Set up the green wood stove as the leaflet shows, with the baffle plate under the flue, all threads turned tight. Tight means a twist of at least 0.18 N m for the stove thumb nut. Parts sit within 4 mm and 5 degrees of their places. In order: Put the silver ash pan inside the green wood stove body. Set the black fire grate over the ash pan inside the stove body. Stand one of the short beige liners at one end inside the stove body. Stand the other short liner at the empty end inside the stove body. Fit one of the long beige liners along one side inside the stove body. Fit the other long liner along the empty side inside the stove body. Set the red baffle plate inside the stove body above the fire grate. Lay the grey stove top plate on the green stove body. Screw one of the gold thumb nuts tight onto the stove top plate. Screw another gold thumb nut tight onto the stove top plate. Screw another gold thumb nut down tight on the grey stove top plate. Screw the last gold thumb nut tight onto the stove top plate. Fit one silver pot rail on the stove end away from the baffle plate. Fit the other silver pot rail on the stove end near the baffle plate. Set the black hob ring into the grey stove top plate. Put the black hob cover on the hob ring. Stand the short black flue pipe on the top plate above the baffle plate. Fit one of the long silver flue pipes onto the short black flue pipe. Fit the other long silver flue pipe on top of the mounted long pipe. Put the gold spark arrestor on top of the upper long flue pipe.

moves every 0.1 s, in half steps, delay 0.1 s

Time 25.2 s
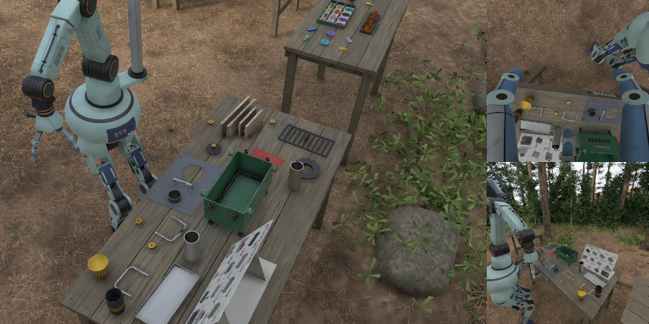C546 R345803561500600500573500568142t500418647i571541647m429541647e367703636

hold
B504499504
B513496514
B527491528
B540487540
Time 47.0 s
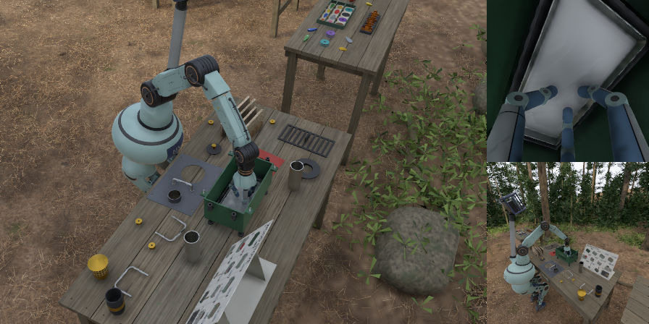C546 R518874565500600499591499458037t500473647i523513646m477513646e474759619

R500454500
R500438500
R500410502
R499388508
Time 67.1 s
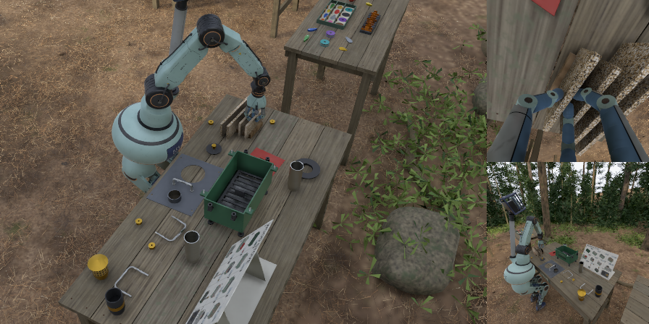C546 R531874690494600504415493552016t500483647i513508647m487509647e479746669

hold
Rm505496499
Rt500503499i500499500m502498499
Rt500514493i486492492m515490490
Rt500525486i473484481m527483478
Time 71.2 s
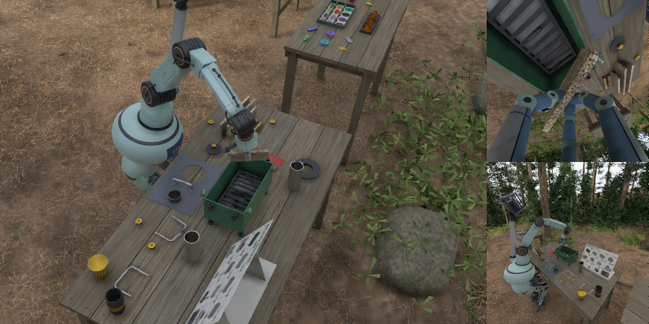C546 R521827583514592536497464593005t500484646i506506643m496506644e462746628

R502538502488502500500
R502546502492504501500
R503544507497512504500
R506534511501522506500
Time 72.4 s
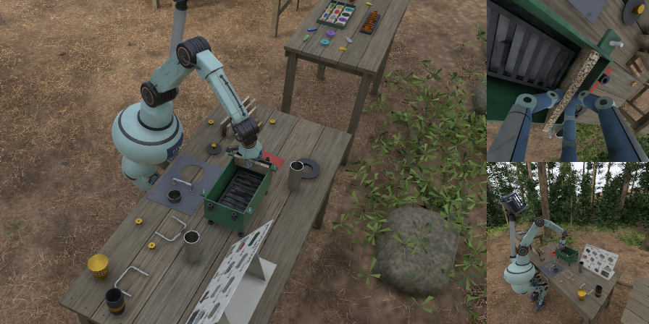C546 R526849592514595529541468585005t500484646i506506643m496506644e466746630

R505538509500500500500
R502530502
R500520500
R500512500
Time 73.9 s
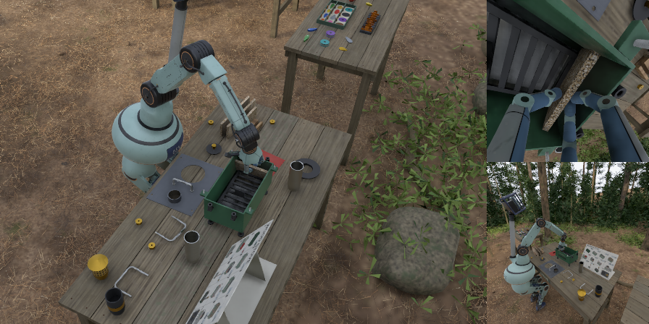C546 R527858594514595529541468585014t500480647i509508643m492509645e469749628

Ri509502503m489501501
R498496498i508501502
R497486495i503500501m499500501
R497480493i499500500
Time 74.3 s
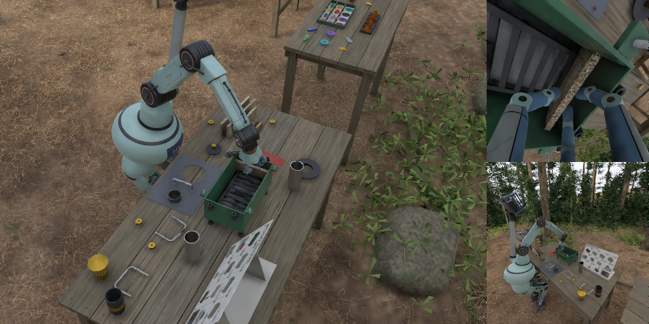C546 R527858594514595529541468585029t500479647i519511647m479511646e469749628

R497478491m503499500
R496474489
R491468482
R489468482
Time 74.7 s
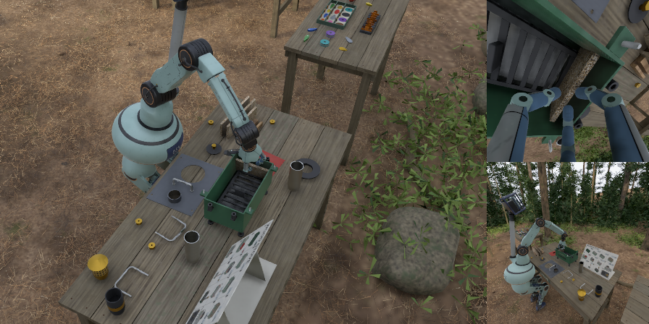C546 R526853592514595529541468585028t500479647i519511647m481511647e467748629

R492476486
R497486493
hold
R500498498
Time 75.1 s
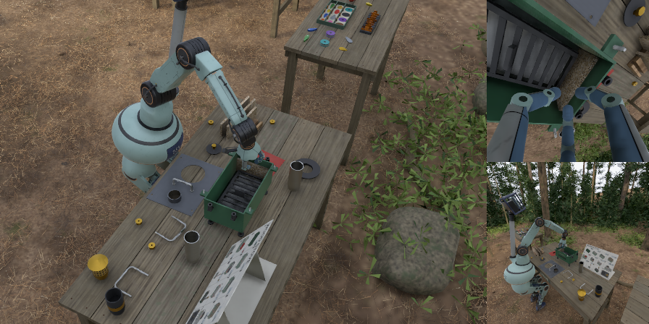C546 R524847589514595529541468585027t500479647i518511647m481511647e465747629

hold
hold
R500488500t500498500i502500500m499501500
R499474506500498500500
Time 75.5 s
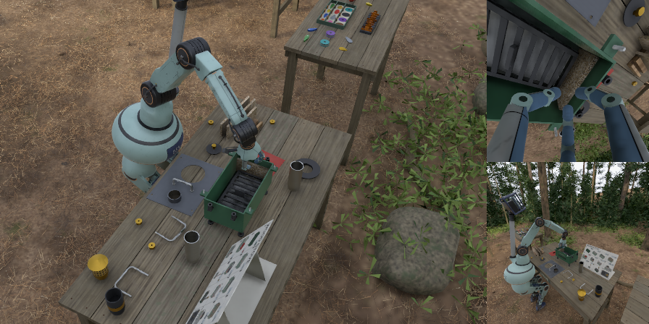C546 R524847589514595529541468585027t500479647i518511647m481511647e465747629

R500458535494484497500
R501452567489466496500m499500500
R500468595487456496500
R500492608489454496500
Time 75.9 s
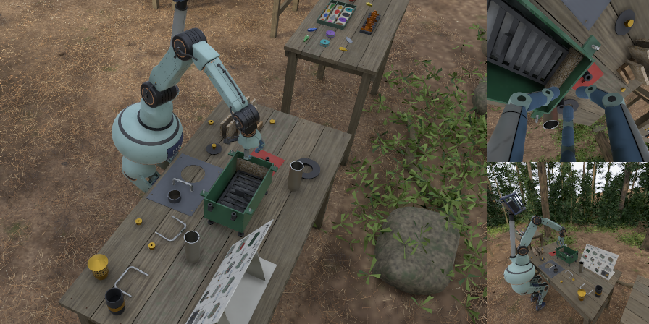C546 R524838599512596525525472593030t500477647i520511647m480512647e462742636

R501506612489454496500
R501510612489454496500
R500510616489454496500
R499510613490454498500
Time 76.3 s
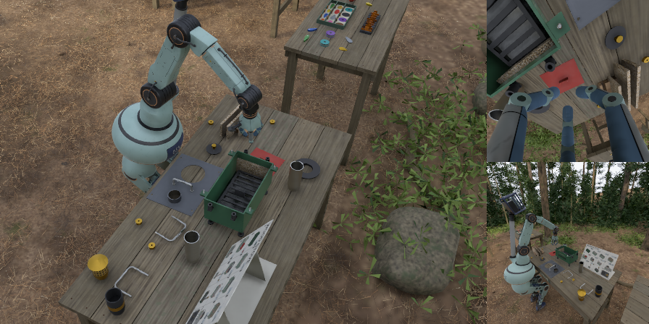C546 R524840623507598519491481598030t500477647i520511647m480511647e456735649

R499512613492452499500
R501512614492452499500
R501512614492454501500
R498512615492452501500
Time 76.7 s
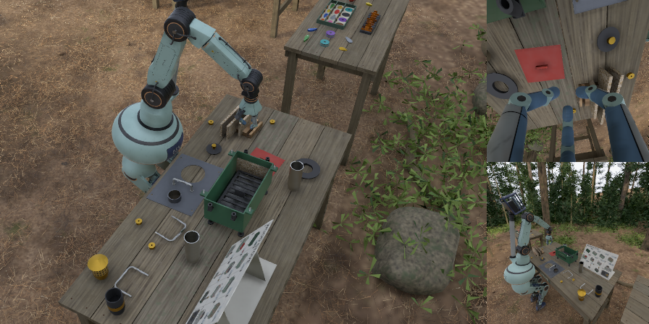C546 R523843651501599512453490588030t500477647i520511647m480511647e452733657

R499512611494452501500
R499512613495452503500
R501514614495454503500
R501518612495456503500
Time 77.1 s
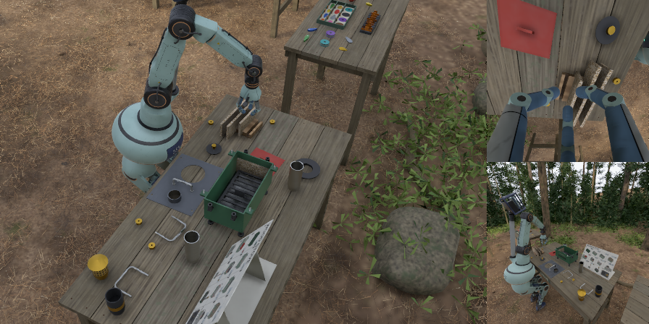C546 R523845672497600507428493569030t500477647i520511647m480511647e453733660

R500532606498466502500
R500544595500480502500
R500548559502492500500
R500546524502498500500
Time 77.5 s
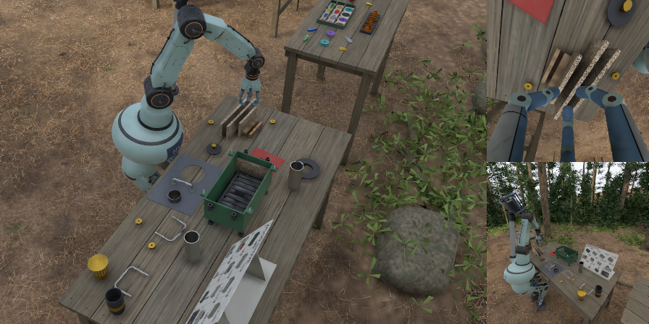C546 R523852693494600503415493553030t500477647i520511647m480511647e461736666

R499532504
R500518500
R500508500
hold
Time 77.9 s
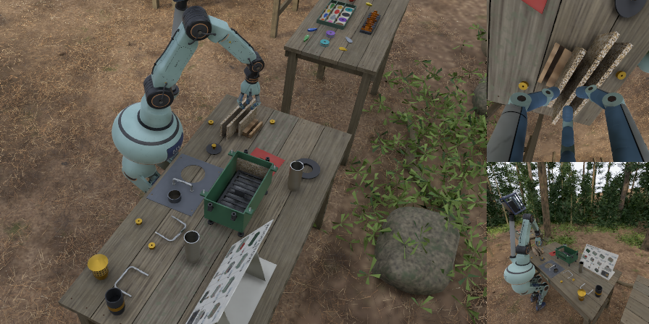C546 R523859695494600504415493552030t500477647i520511647m480511647e466738668

hold
R502516498
R502534498
R502548500
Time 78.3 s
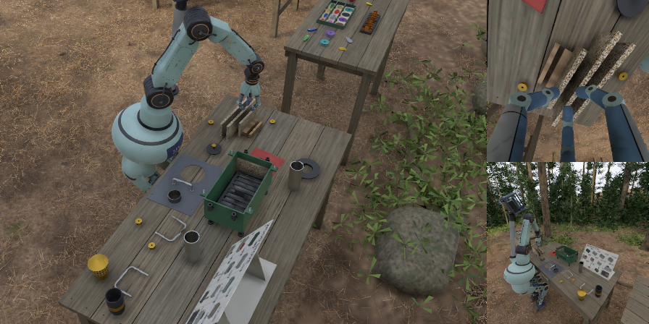C546 R523861695494600504415493552030t500477647i520511647m480511647e467739669

R500552500
R500546500
R500534498
R500524498
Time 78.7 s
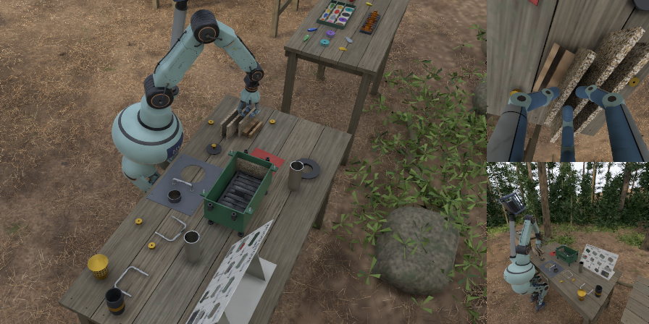C546 R523872694494600504415493552030t500477647i520511647m480511647e475743671

R500514500
hold
hold
R498500500
hold
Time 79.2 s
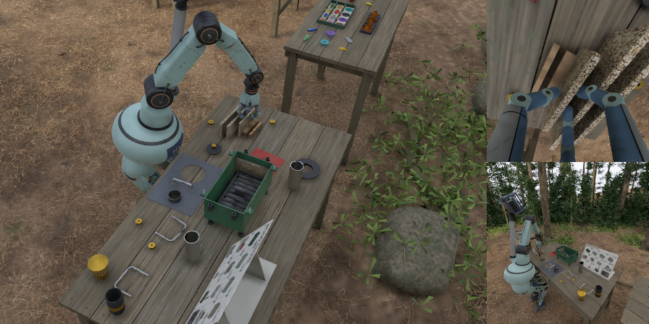C546 R523874694494600504415493552030t500477647i520511647m480511647e476744671

R500500500t500505500i495498500m504498500
hold
Rt500505500i495498500m504498500
Rt500505500i495497500m505497500
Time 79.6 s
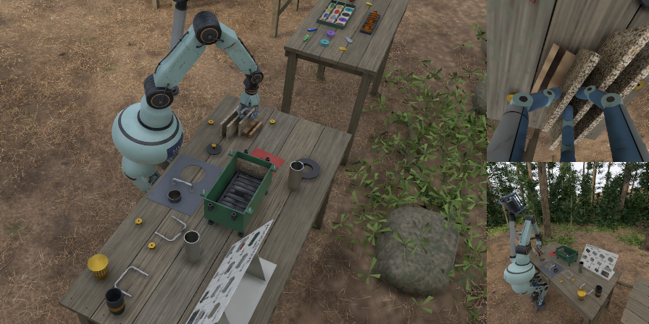C546 R523874694494600504415493552024t500480647i518510647m482510647e476744671

Rt500505500i495497500
Rt500501500i495497500m505497500
Ri500500499m505497499
Rt500499499m506496499
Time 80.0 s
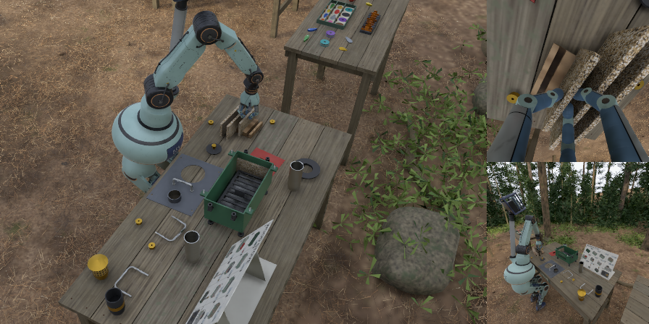C546 R523874694494600504415493552017t500483647i513509648m486509647e476744671

Rm506496499
Ri501500500
Rm505496499
Rm505496499
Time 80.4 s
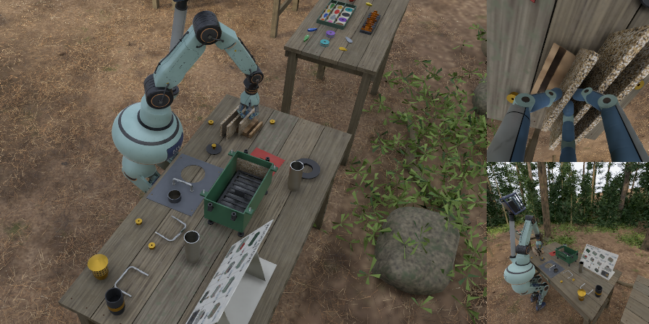C546 R523874694494600504415493552015t500481647i514509646m490507647e476744671

Rm505496499
Rt500512494i487492492m514491490
Rt500523487i474484481m526484477
Rt500531481i467481471m533479466
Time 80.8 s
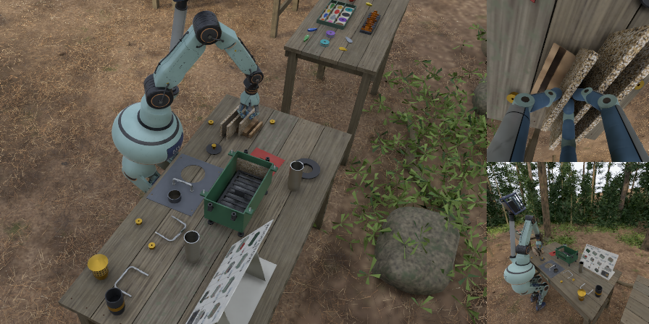C546 R523874694494600504415493552011t500481647i512507646m494505647e476744671

R500498500t500529482i472483476m529480469
R500486500m529480470
R500472500
R500456500
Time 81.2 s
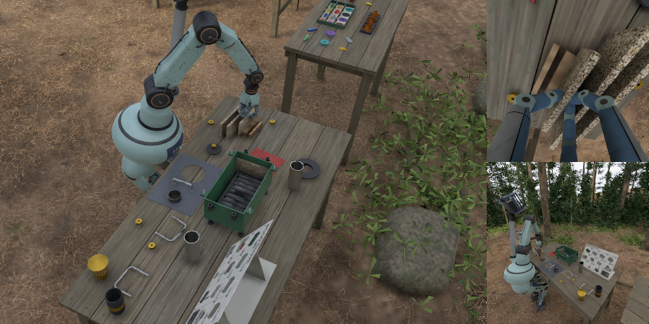C546 R523872694494600504415493553005t500484645i507505643m497505645e474743670

R500444500
R500438500
R500438500
R500436500500504500500
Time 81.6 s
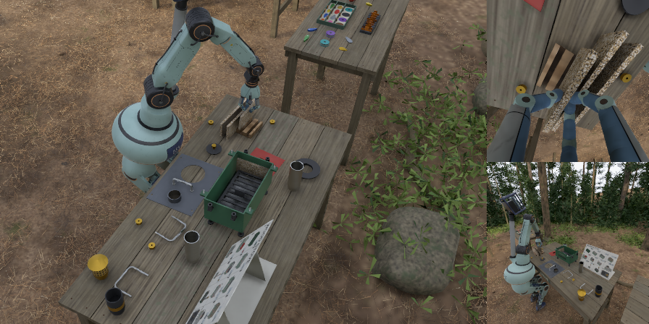C546 R523860694494600504415493553005t500484645i507505643m497505645e466738668

R500434498498512502500
R500432488493532503500
R499432473491554503500
R495438457489564502500
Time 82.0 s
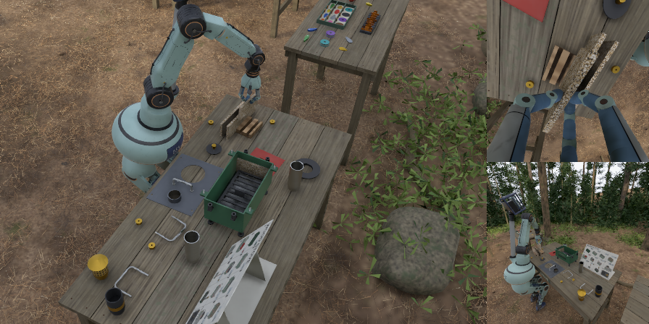C546 R523847693494600502422494562005t500484645i507505643m497505645e460735666

R493448444489566502500
R491460434490566500500
R492468430488564500500
R491474425488566500500
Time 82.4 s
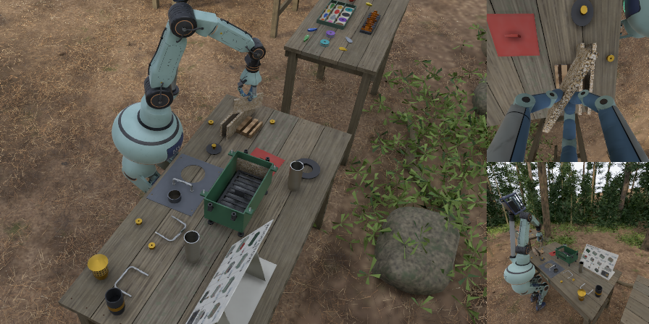C546 R522836682493600498460499592005t500484645i507505643m497505645e452732663

R491480423488566500500
R491484423486564498500m528479471
R491484423487566496500
R491486425487564496500
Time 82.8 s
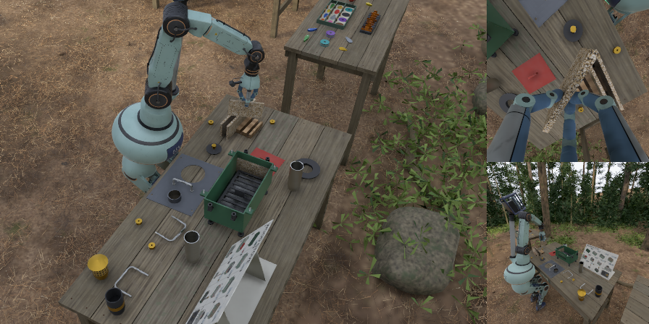C546 R520831665492599493509508599005t500484645i507505643m497505645e447731660

R491486423487564496500
R491486421487564496500
R491486421487564494500
R491486423487564492500
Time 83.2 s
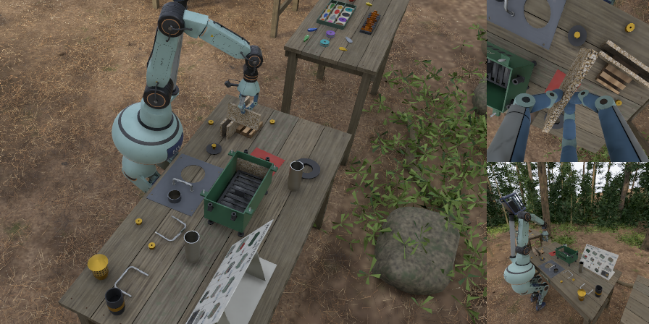C546 R518828648491599488555515582005t500484645i507505643m497505645e444730659

R491486423487564492500
R491486423485564491500
R491486423485564491500
R491486423486564489500
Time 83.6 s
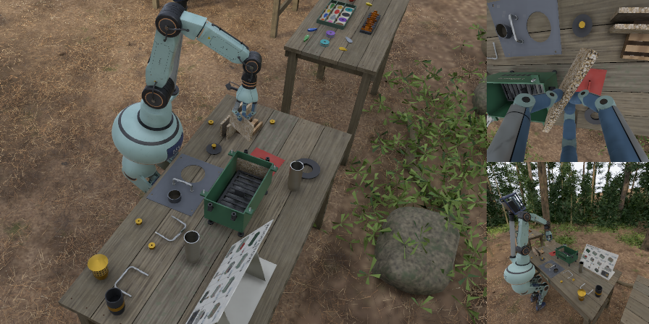C546 R516825631491598484588516546005t500484645i507505643m497505645e443730659

R491486421486564489500
R491488423486564489500
R491486423486564487500
R491486423484562485500
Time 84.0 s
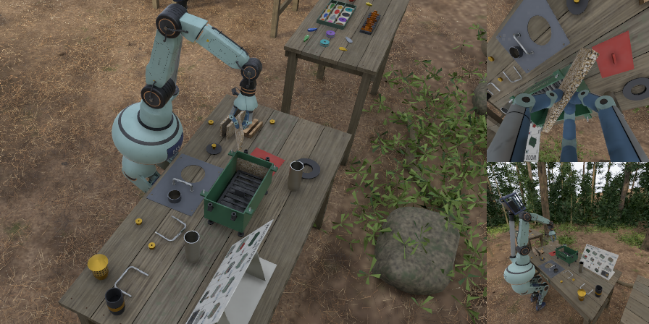C546 R514822614489597479599511497005t500484645i507505643m497505645e445731657

R491486423484562485500
R491486423484562485500
R491486423484562485500
R489486423485562483500
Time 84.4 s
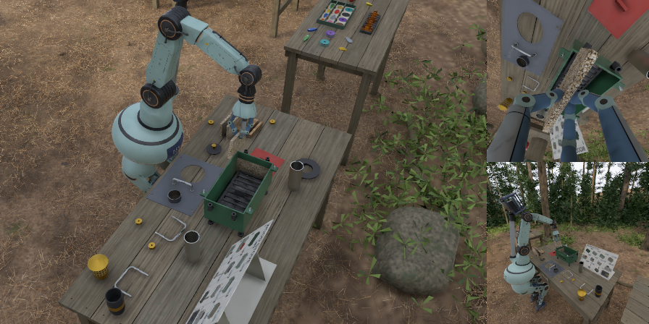C546 R512819597489596474587497452005t500484645i507505643m497505645e448732655

R489486423485562483500
R491486421485562481500
R491488421483562481500m527479472
R491492423483562481500
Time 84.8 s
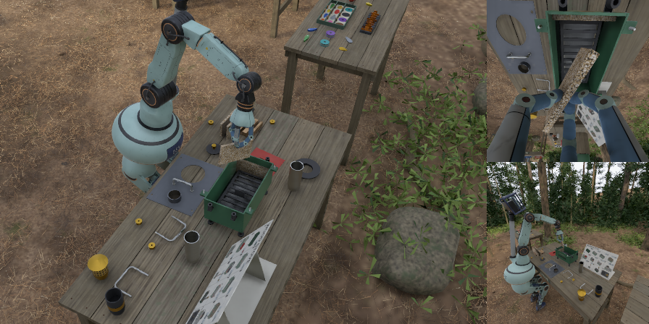C546 R510816580488594470555481419005t500484645i507505643m497505645e451733650

R491496421483560479500
R490508415487550481500
R490520415490536488500
R492536432493518493500
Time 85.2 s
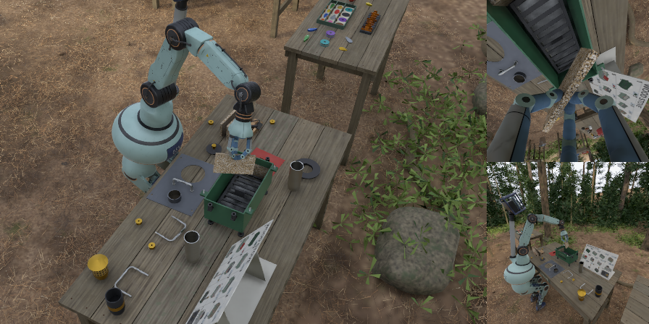C546 R507816562487593465512467406005t500483645i507505643m497505645e456737643

R494546454496506497500
R496540477
R499528492
R500514500
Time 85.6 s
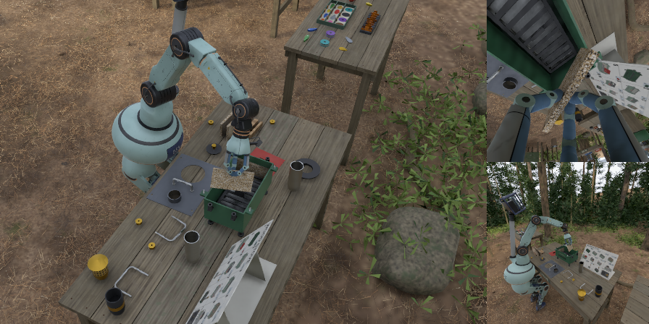C546 R506824551486592464502464407005t500483645i507505643m497505645e460741636

R500504500
hold
hold
R500512500504502499500
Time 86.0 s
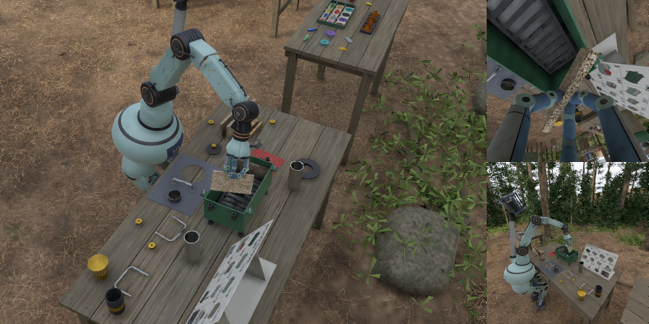C546 R506826550486592464503464407005t500483645i507505643m497505645e460741635

R500526498508504499500
R501540496508506499500
R500548498506506499500
R497544495501512496500
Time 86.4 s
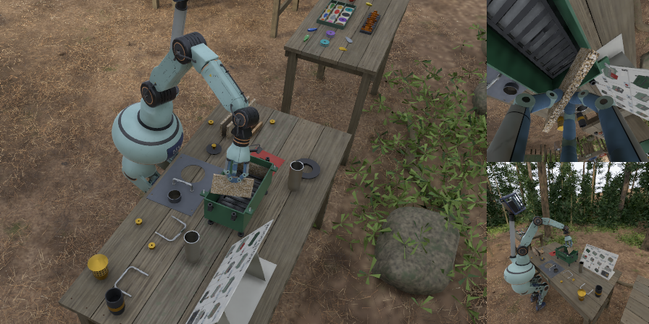C546 R506833550486594469499468405005t500483645i507505643m497505645e462743632

R493536491497520493500t500529481
R492526486495528491500
R491520482496532489500
R489522480496532489500
